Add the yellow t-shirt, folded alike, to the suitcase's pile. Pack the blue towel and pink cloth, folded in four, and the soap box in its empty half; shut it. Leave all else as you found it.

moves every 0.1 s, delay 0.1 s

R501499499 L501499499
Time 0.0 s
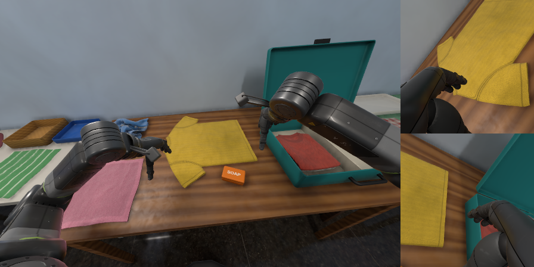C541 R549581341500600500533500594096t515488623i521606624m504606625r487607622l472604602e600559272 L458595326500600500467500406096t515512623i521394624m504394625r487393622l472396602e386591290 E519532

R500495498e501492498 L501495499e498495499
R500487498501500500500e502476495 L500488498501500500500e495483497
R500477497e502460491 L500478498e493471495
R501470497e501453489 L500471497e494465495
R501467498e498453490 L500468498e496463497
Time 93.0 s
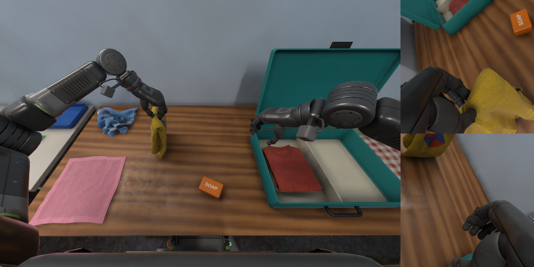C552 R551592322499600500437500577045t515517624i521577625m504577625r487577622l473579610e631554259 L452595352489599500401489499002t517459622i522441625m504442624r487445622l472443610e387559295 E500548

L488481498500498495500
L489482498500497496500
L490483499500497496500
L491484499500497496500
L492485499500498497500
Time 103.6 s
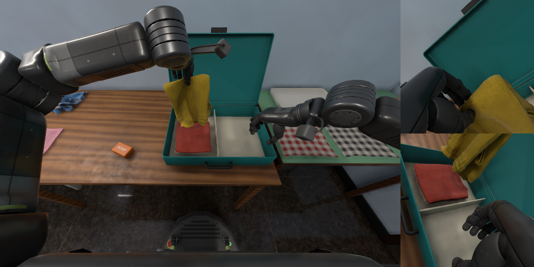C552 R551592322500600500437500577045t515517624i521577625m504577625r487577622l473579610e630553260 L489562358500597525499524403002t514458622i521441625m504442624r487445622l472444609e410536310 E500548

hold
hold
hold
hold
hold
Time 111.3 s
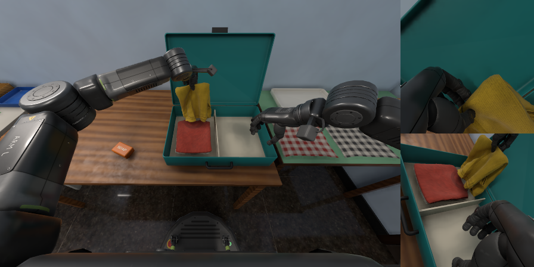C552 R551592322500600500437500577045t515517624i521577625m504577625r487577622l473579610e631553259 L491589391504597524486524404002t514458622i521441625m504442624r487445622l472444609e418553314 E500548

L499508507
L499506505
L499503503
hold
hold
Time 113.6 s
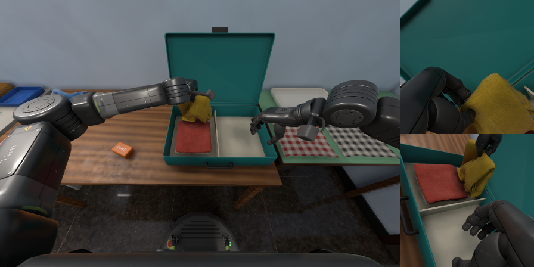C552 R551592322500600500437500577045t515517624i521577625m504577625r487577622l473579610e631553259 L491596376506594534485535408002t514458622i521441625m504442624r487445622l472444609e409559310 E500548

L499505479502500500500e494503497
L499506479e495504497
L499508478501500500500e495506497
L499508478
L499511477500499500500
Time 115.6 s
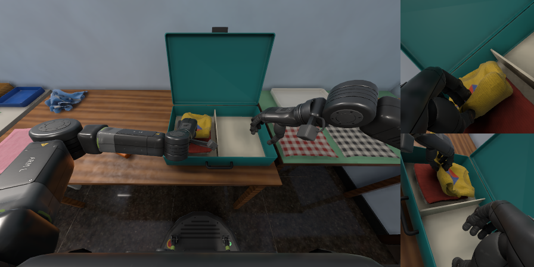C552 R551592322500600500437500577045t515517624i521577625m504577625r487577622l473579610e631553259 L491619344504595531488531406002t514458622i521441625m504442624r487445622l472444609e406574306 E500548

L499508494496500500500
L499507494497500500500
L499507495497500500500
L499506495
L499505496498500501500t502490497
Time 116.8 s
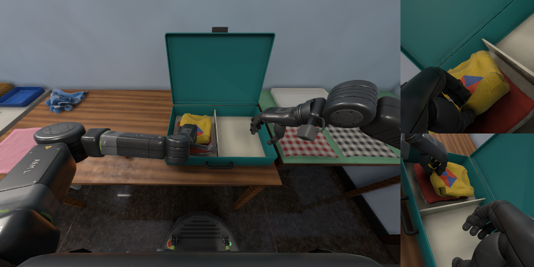C552 R551592322500600500437500577045t515517624i521577625m504577625r487577622l473579610e631553259 L491624341503597524488524404002t514458622i521441625m504442625r487447621l472445609e406576305 E500548

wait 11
L499499499498500500500
L500499499496500500500t502494498i500507498m500502499r500498500l500498500e502494503
L501498499495500500500t501504501i500501499m500499500r500494500l500494500
L501498499495500501500t501508502i500499500m500497500r501492500l499492500
L500498498494500501500t501512502i500494500m500493500r501491500l500492500
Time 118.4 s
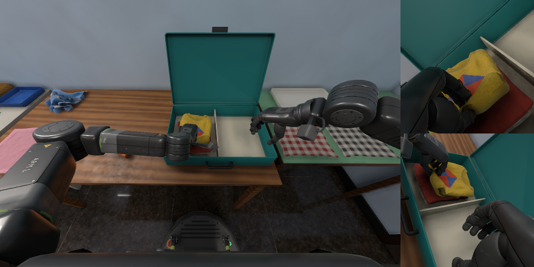C552 R551591322500600500437500577045t515517624i521577625m504577625r487577622l473579610e631553259 L491624340503598519488519403005t515461623i521441625m504441625r487443621l472441609e407574306 E500548

L500497498494500501500t500508501i500497500m500497500r500496500l501496500
L500497498495500500500t500508500i500494500m500495500r500494500l501493500
L500498498495500500500t500502500i500499500m500499500r500498500l500497500
L499498497495500500500t500503500i500496500m500495500r500495500l500495500
L499497497495500501500i500498500m500497500r500498500
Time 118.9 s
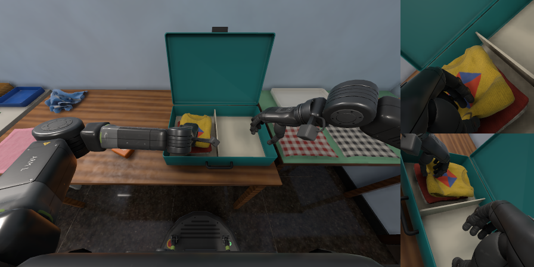C552 R551591322500600500437500577045t515517624i521577625m504577625r487577622l473579610e631553259 L491623339501599510487510401023t515472625i521435625m504435625r488434621l472432610e408573307 E500548

L499497497495500501500t500503500i500496500m500496500r500496500l500496500
L499498496495501501500t500502500i500498500m500499500r500498500l500498500
L499498495495501500500t500503500i500497500m500498500r500497500l500498500
L499497495495501500500m500498500l500498500
L499496495496501500500t500502500i500498500
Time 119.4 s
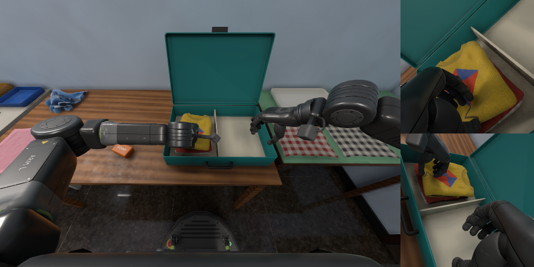C552 R551591322500600500437500577045t515517624i521577625m504577625r487577622l473579610e631553259 L491623337500600502486502401031t515476625i521430625m504430625r488429621l472428610e408571307 E500548

L499497495496502501500t500502500m500498500r500499500l500498500
L499497494497502501500t500501500
L499497494497502500500t500501500i500499500r500499500
L499496493498501500500
L499496493498501500500
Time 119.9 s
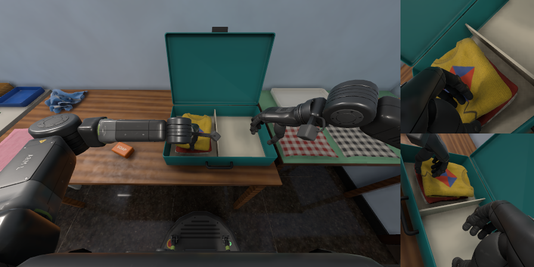C552 R551591322500600500437500577045t515517624i521577625m504577625r487577622l473579610e631553259 L491621334499600495484495401035t515478625i521428625m504428625r488428621l472426610e407570307 E500548

L499496493
L499496493499501500500
L499496495499502500500
L499495496t500501500i500499500m500499500r500499500l500499500
L498494498499502500500
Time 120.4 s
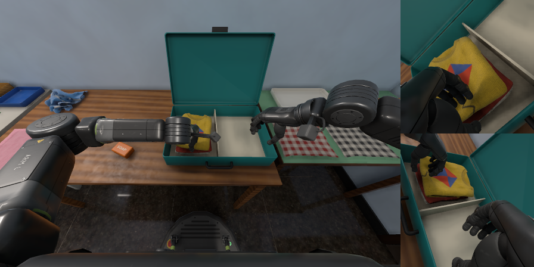C552 R551591322500600500437500577045t515517624i521577625m504577625r487577622l473579610e631553259 L491620332499600494482494402035t515478625i521428625m504428625r488428621l472426610e407570307 E500548

L497493499500503500500t500501500r500499500
L494491500500504500500
L492490500501504500500t500501500i500499500m500499500r500499500l500499500e491490497
L489488501501504500500
L488487501500505500500t500502500m500499500r500499500l500499500
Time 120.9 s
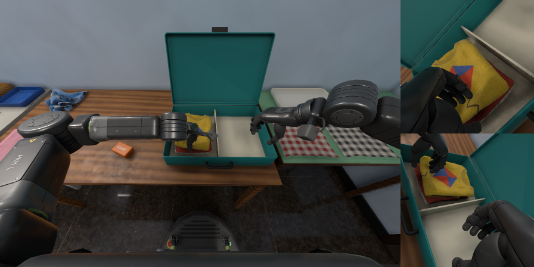C552 R551592322500600500437500577045t515517624i521577625m504577625r487577622l473579610e631553259 L489616332498600494476494403038t514479624i521427625m504427625r487426621l472425610e403566306 E500548

L485486501500505500500
L483484502501506499500i500499500m500499500r500499500l500499500
L481482503501506499500
L479481503501507499500t501501500i500499500m500499500r500499500l500498500
L478480504501507499500
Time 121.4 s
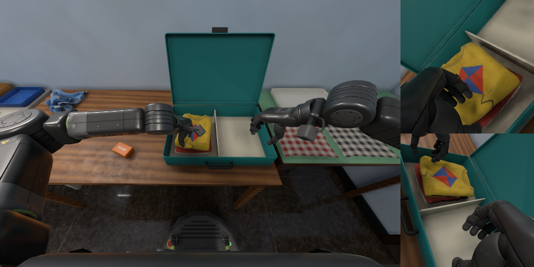C552 R551592322500600500437500577045t515517624i521577625m504577625r487577622l473579610e631553259 L482609334499600495467495406040t514481624i521425625m504425625r487425622l472423610e394562301 E500548

L476479505502508499500t500502500i500499500m500499500r500499500
L475478506502509499500m500499500r500499500
L474477507502509499500i500498500m500498500r500498500l500499500
L472475509503509499500t500501500
L473476508503509499500
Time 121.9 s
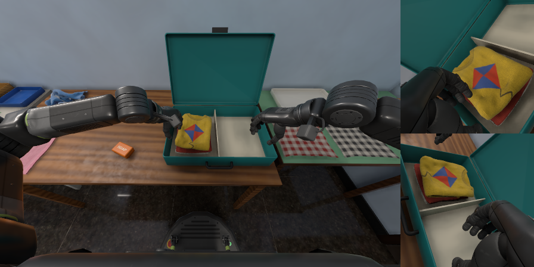C552 R551592322500600500437500577045t515517624i521577625m504577625r487577622l473579610e631553259 L471599337500600498454498411044t515483624i521424625m504423625r487423621l472422610e382557291 E500548

L481483505e485490484
hold
L499499500
hold
hold
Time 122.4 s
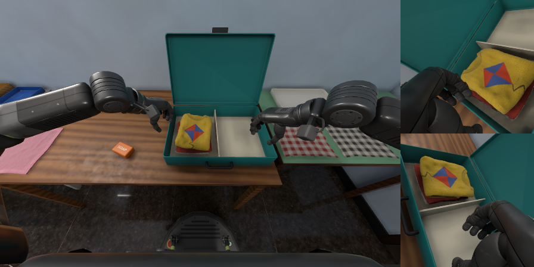C552 R551592322500600500437500577045t515517624i521577625m504577625r487577622l473579610e631553259 L465594339500600500449501414045t515483624i521423625m504423625r487423621l472421610e379554288 E500548

hold
hold
B501503500
B502508500
B503515500
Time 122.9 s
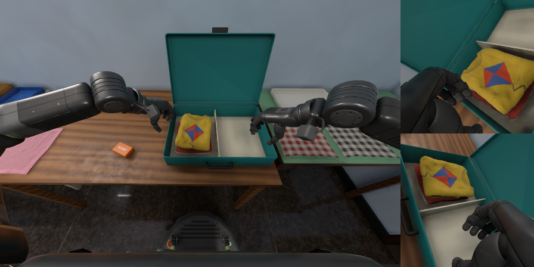C552 R551592322499600500437500577045t515517624i521577625m504577625r487577622l473579610e631553259 L464594339500600500449500414045t515483624i521423625m504423625r487423621l472421610e379554288 E500548

B505521500
L496500500 B506527500
B507533499
B508539499
B510543499
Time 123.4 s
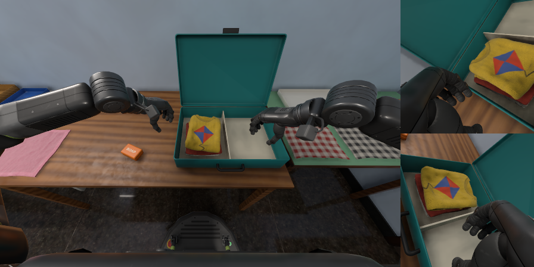C552 R551592322500600500437500577045t515517624i521577625m504577625r487577622l473579610e633553259 L464594339500600500449500414045t515483624i521423625m504423625r487423621l472421610e380554287 E500548

B511548500
B512553500
B513557499
B513560499
B514563499
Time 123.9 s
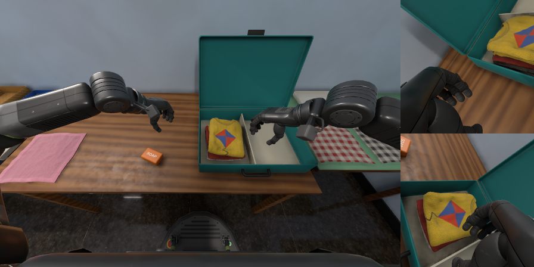C552 R551592322500600500437500577045t515517624i521577625m504577625r487577622l473579610e631553259 L464594339500600500449500414045t515483624i521423625m504423625r487423621l472421610e379554287 E500548

B515567499
B515568499
B516571499
B516573500
B516573499
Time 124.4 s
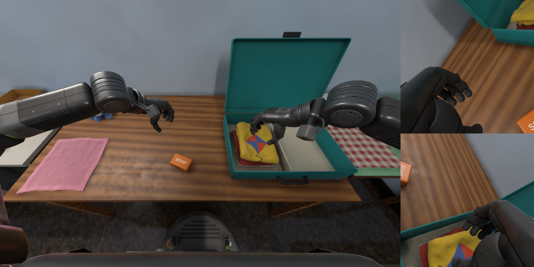C552 R551592322500600500437500577045t515517624i521577625m504577625r487577622l473579610e635553258 L465594339500600500449500414045t515483624i521423625m504423625r487423621l472421610e383554287 E500548

B516572499
B516572499
B516572500
B516570499
B516569499
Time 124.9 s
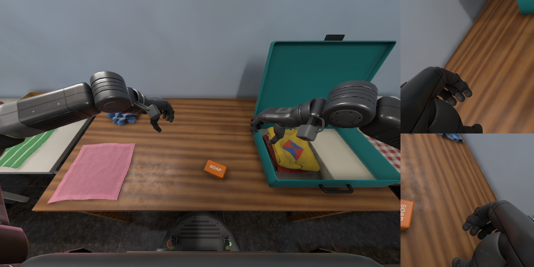C552 R552592322500600500437500577045t515517624i521577625m504577625r487577622l473579610e635553259 L465594339500600500449500414045t515483624i521423625m504423625r487423621l472421610e383554287 E500548

B515566499
B514563499
B513560499
B512556500
B512552500
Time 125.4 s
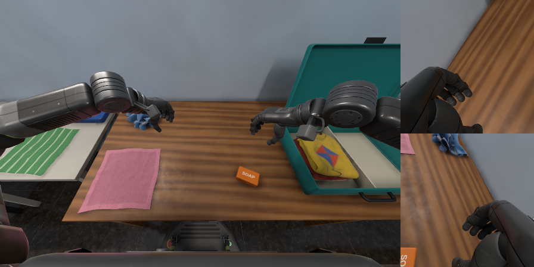C552 R552592322500600500437500577045t515517624i521577625m504577625r487577622l473579610e632553259 L465594339501600500449500414045t515483624i521423625m504423625r487423621l472421610e379554288 E500548

B511547499
B510543499
B508537500
B507531500
B505525500
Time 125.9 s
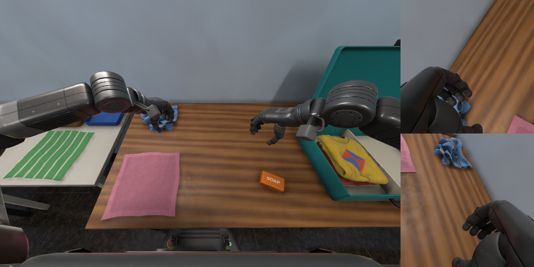C552 R552592322500600500437500577045t515517624i521577625m504577625r487577622l473579610e634553259 L465594339501600500449501414045t515483624i521423625m504423625r487423621l472421610e381554287 E500548

B504520499
B503514500
B502508500
hold
hold
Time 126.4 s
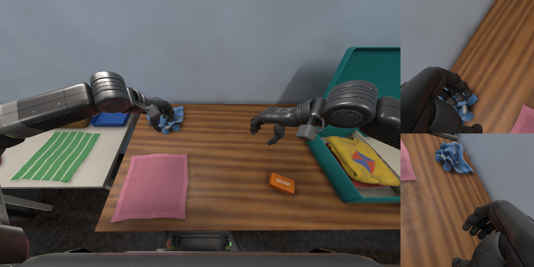C552 R552592322500600500437500577045t515517624i521577625m504577625r487577622l473579610e632553259 L465594339501600500449500414045t515483624i521423625m504423625r487423621l472421610e379554287 E500548

hold
hold
hold
hold
R495500504 L496500502
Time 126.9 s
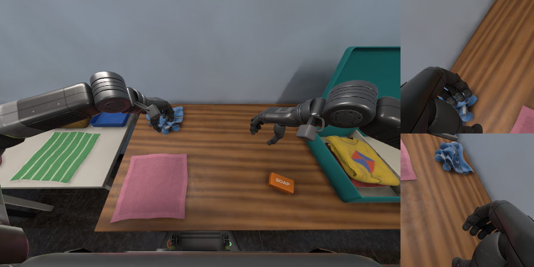C552 R551592322500600500437500577045t515517624i521577625m504577625r487577622l473579610e632553259 L465594339500600500449500414045t515483624i521423625m504423625r487423621l472421610e379554288 E500548

R490501508500501500500 L492500505500499500500
R485503512500502500500 L488501507500498500500
R483503514500502500500 L486501509500498500500m500501500
R480503516500502500500 L484501510500498500500
R478503518500502500500 L483501512500497500500
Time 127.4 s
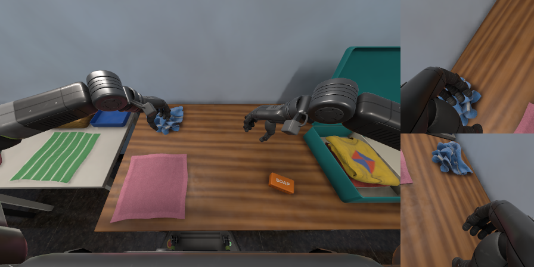C552 R545593328500600500439500579045t515517624i521577625m504577625r487577622l473579610e628554269 L459595343500600500451500413045t515483624i521423625m504424625r487423621l472421610e377555285 E500548

R476504520501503500500 L482502512500497500500
R475505522501503500500t500501500l500499500 L480503513500497500500t500499500i500501500r500501500
R473506523501503500500i500499500m500499500 L478503514500497500500
R471506524500503500500m501500500r500499500 L477502515500497500500
R469506525500503500500m500499500 L476502516501496500500
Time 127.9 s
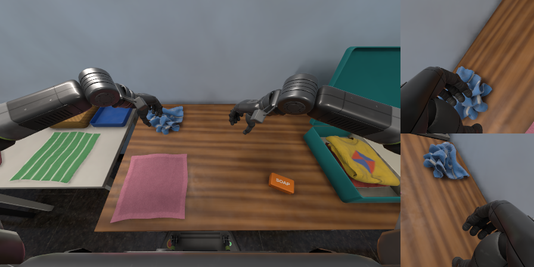C552 R533596339500600500442500582043t515518624i521576625m504576625r487577622l473579610e618557285 L450597350500600500455500411044t515482625i521424625m504424625r487423621l472421610e375555282 E500548

R469506526500503500500e470501532 L476502516501496500500
R468506527501504500500 L475503517500496500500
R468505528501504500500 L475502517500496500500t500499500i500501500r500501500l500501500
R468506527501504500500i500499500 L475503517500496500500m500501500
R468506528501503500500 L475502517500496500500
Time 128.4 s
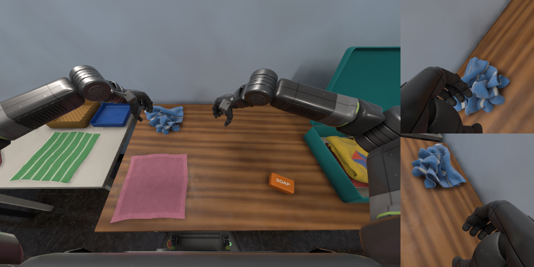C552 R516600354500600500448500585043t515518624i521575625m504576625r487576622l473578610e602558299 L437599359501600500462500408042t515482625i521425625m504424625r487424622l472422610e373556279 E500548

R469506527501503500500 L475502516500496500500
R469506527500504500500r500499500l500499500 L475502516501496501500e499498499
R470506526500504500500t500505500i500498500m500499500 L476502516501497501500
R471506525501503500500t500500501i499500500m501500500 L478502516500497500500
R472505524501503500500t500499500i500501500e466500513 L480501515500497500500
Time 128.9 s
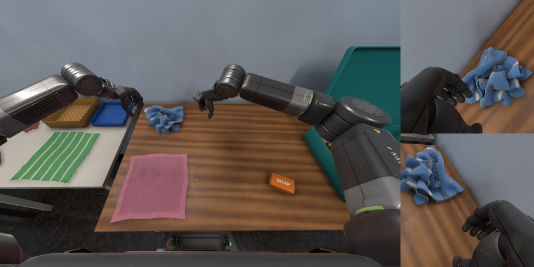C552 R501603367501600499453501588040t515519625i521574625m504575625r487575622l473578610e585560309 L425600367501600500467500406042t515482625i521425625m504425625r487424622l472422610e373556279 E500548

R474505522501503500500t500499500i500501500m500499500e466499511 L481502513500497500500t500499500i500501500r500501500l500501500
R477503521501503501500e469499509 L482501512501497500500m500501500
R479504519501503501500i500499500 L483501511500497500500
R481504517 L485501510500497501500
R483503515501502500500 L487500509
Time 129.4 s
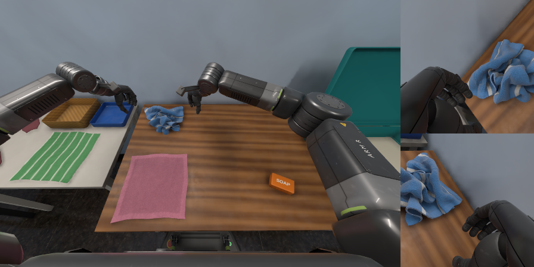C552 R491606376500600500456500590040t515519624i521574625m504574625r487575622l473578610e570560314 L417601373500600500472500404040t515481625i521426625m504426625r487425622l472423610e374556280 E500548

R485502513 L489500508501498500500
R488501510500502500500 L491499506
R493500505500501500500 L495499503500499500500
hold
hold
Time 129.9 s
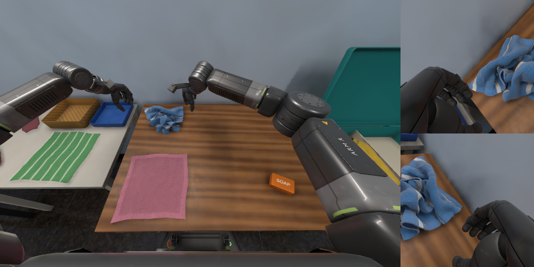C552 R486607381500600500458501591040t515519624i521574625m504574625r487575622l473578610e563561315 L413602376501600500473500404040t515481625i521426625m504426625r487425622l472423610e375557281 E500548

hold
R501499499
hold
hold
L502498499
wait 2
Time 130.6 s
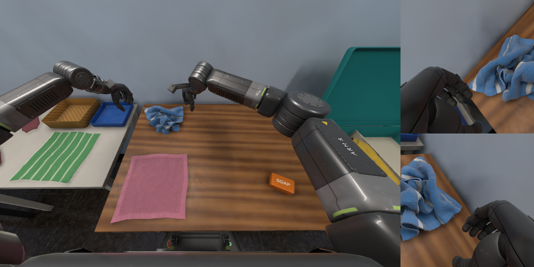C552 R486607381500600500458500591040t515519624i521574625m504574625r487575622l473578610e562561315 L413602376500600500474500404040t515481625i521426625m504426625r487425622l472423610e375557281 E500548

hold
R498500498501501500500t500501500r500499500l500499500
R495502496501502501500r500498500
R492505494501503501500t500505499i500498500m500499500l500498500
R491506493501504501500t500502500m500498500r500498500l500500499 L501499499
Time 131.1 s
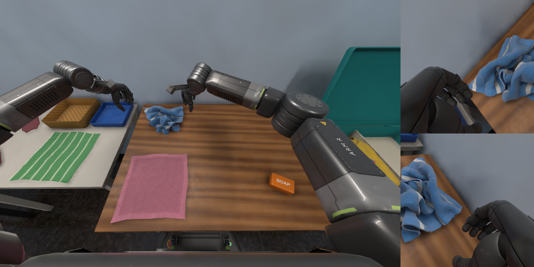C552 R483608379500600501461499592037t515522624i521573625m504574625r487574622l473576610e562561315 L413602376500600500474500404040t515481625i521426625m504426625r487425622l472423610e375557281 E500548

R490507492502505500500t500503500m500499500l500498500
R489508492502505500500t500507499i500496500m500498500r500498500l500497500
R488511492502505501500t500501500i500499500m500500501
R487513492502505501500t500504500i500497500m500498500r500498500l500498500
R487515492502506501500t500498501i500499500m500498500
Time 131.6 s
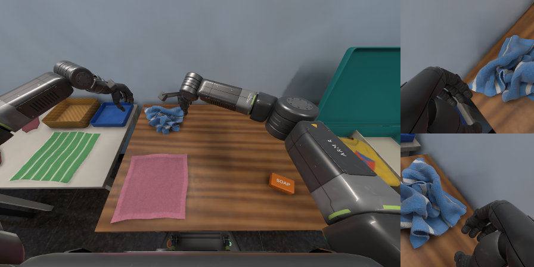C552 R478613377499600504468496595031t515526624i521570625m504572626r488571622l473573609e557565315 L414602376500600500474500404040t515481625i521426625m504426625r487425622l472423610e375557281 E500548

R487515492502505500500t500502500i500498500r500498500l500498500
R488517492502505500500t500498500m500498500
R488519493502505500500t500499500m500498500e485508498
R489520494501505501500t500499500
R490519496501504501500
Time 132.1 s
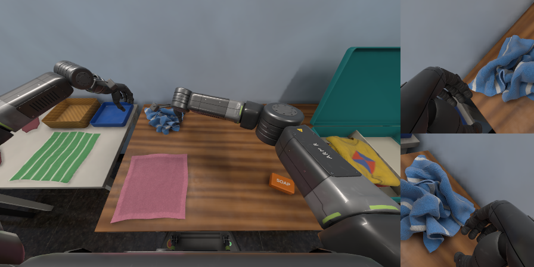C552 R471622374499600506476494597029t515525624i521568625m504569625r488569622l473571609e551569314 L414602376500600500474500404040t515481625i521426625m504426625r487425622l472423610e375557281 E500548

R492520497501503501500
R493520497501503500500
R495521498
R495521499500502500500
R496520499
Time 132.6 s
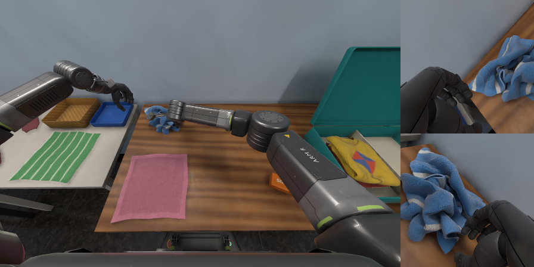C552 R468633373499600507481493598028t515525624i521568625m504569625r488569622l473571609e545575312 L414602376500600500474500404040t515481625i521426625m504426625r487425622l472423610e375557281 E500548

R496520499500502500500
R497518499
R498517499e490506496
R499514499
R500512499
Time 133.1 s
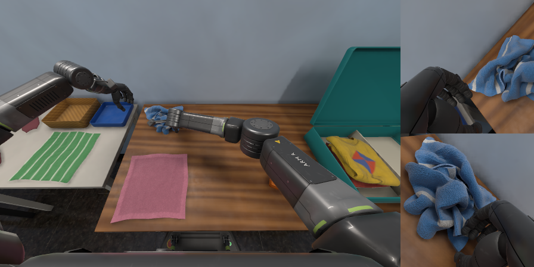C552 R466642373499600507482493598028t515525624i521568625m504569625r488569622l473571609e541579310 L414602376500600500474500404040t515481625i521426625m504426625r487425622l472423610e375557281 E500548

R500507499
R501504498500501500500
R501504498 L501499500
Ri501502501
hold
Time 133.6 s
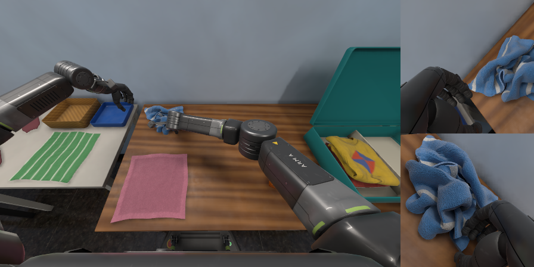C552 R466643374499600508483492598027t515525624i521567625m504568625r488569622l473571609e540579310 L414602376500600500473500404040t515481625i521426625m504426625r487425622l472423610e375557282 E500548

hold
R502498497i501503501m500501501
R503492496t500502500i500501501m500499501r500498500l500498500
R505492494t500504500i500499500m500499500r500494500l500494500
R506495492t500501500r500499500l500499500
R505501493
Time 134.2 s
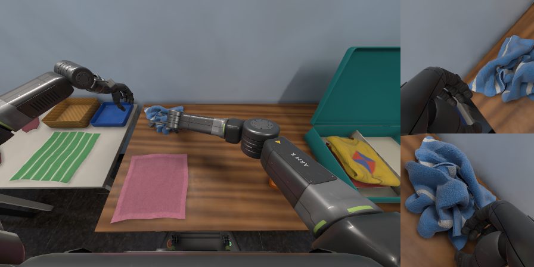C552 R467641372499600507483493598024t515528624i521567625m504567625r488565622l472567609e543579310 L414602376501600500474500404040t515481625i521426625m504426625r487425622l472423610e376557281 E500548

R502505496i500499500r500502500l500502500
R501507499
R501506500i500499500
R501504499
Rt500502500i500498500m500498500r500498500l500498500
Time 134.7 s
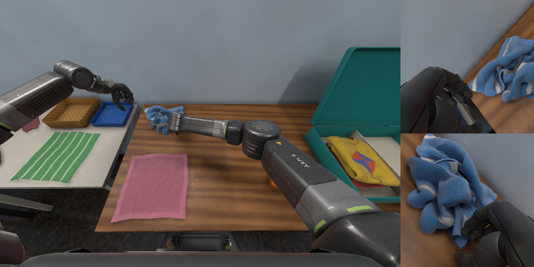C552 R467643372499600508483492598025t515527624i521566625m504567625r488567622l472569609e543580310 L414602376500600500474500404040t515481625i521426625m504426625r487425622l472423610e375557282 E500548

R501503499t500504500i500499500m500499500r500494500l500494500
R501503500t500502500m500498500r500497500l500498500
R501503501t500501500m500499500r500496500l500496500
R501503501t500506499i500497500m500498500r500497500l500497500
R501503501t500504500m500496500r500498500l500498500
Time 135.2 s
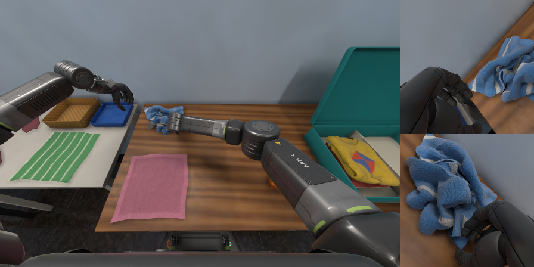C552 R467643373499600508483492598016t515532624i521563625m504563625r488561622l472563609e542580310 L414602376500600500474500404040t515481625i521426625m504426625r487425622l472423610e375557282 E500548

R501503501t500503500i500498501m500496500r500498500l500497500
R501503501t500502501i500498501m500496501
R501503501t500503500i500498501m500495500r500496500l500496500
R501504501t500503500i500497501
R501504501t500503499i501500500m500499499r500495500l501496500
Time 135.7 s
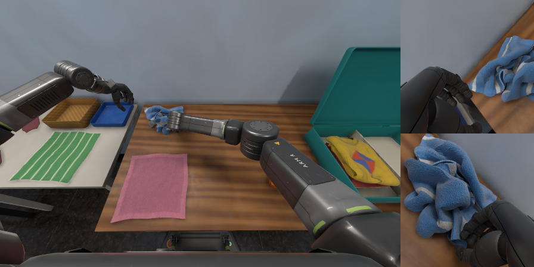C552 R467643374499600508483492598007t515536624i521558625m504557625r488557622l472559609e541580310 L414602376500600500474500404040t515481625i521426625m504426625r487425622l472423610e375557282 E500548

Rt500509497i500497499m500498499r500496500l501496500
Rt501514495i500495498m500496499r500496500
Rt501513495
Rt501508497m500498499
hold
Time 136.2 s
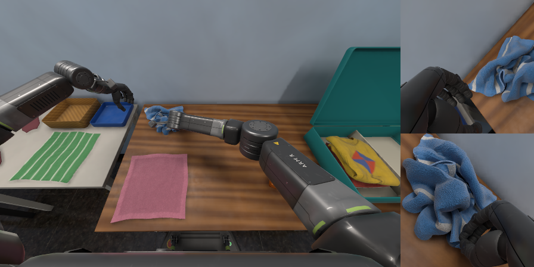C552 R467643374499600508483492598000t515547621i521556624m504554624r488552622l473554609e541580310 L414602376500600500474500404040t515481625i521426625m504426625r487425622l472423610e375557282 E500548

Rl500499500
Ri499495498
Rm500499500
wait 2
R503499498
R504494497
R506488497i500495499
R507482496e509489505
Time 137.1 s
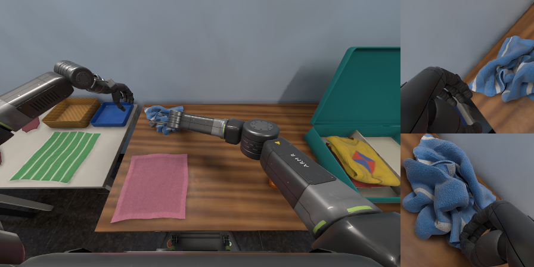C552 R468641373499600507483493598000t515547621i521556624m504554624r488552622l473554609e543579310 L414602376501600500474500404040t515481625i521426625m504426625r487425622l472423610e376557281 E500548

R508479495
R509479495500499500500t501505498i500494498m500498499
R510480494
R512480494500498500500t500492504i500500501m500500502r500497500l500497500
R512481494501497501500t500495504i500497501m500498502r500495500l500495500
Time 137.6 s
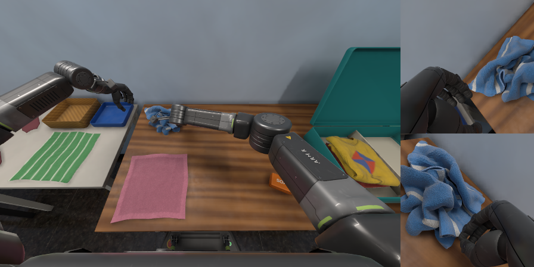C552 R472632371499600507482492598000t515545622i521556625m504553624r487552622l473553610e550575312 L414602376500600500474500404040t515481625i521426625m504426625r487425622l472423610e375557281 E500548

R513482494501496501500m500497501r500497500l500496500
R513485494501496500500m500499499r500501499l500501500
R513487494501496500500t501507497i499495498m500497498
R508492495t501514495i499492497m500496498r500502500
Rt502516494i499491497m500495499
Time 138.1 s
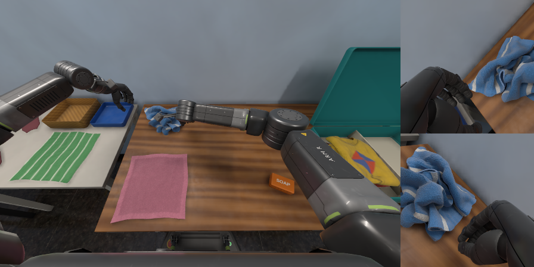C552 R477625369498600509476490597000t515543624i521553625m504550624r487550621l472552610e559572313 L414602376500600500474500404040t515481625i521426625m504426625r487425622l472423610e375557281 E500548

Rt501506498i500496499m500498500
Rt501502499i500497499m500499500
R500499498501500500500t501501500i500498499m500501500r500501500l500501500
R499499498502500501500t501500500l500502500
R498499497502501501500t500495500i500503499m500507500r500506500l500505500
R498499497503502501500t500493500i500505500m500505500
